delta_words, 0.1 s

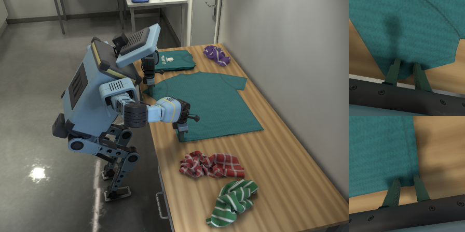R 39 1099 1144, 1 100 0, 22 0 -98, 29. L -154 1099 1573, 0 100 1, 22 1 -98, 29. Base. Camera 1893, 0 64 77, 100 0 0

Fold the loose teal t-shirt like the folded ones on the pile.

R down 3 close 8 L down 2 away 1 close 8
